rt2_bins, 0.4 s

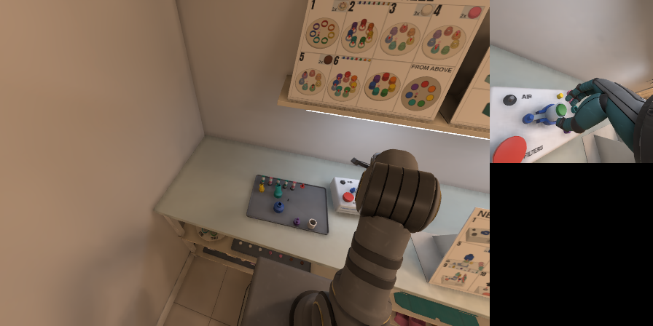R 554 -174 154, 0 -4 -100, 77 -64 2, 34, tips 13 16 104, 21 63 105, 6 63 105. Base. Head 17 49. Camera 15 181 734, 63 19 -75, 29 -96 0

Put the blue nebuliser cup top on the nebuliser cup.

0 99 195 125 115 140 136 75 128 125 128 127 131 128 128 131 128 128 128 128 128 128
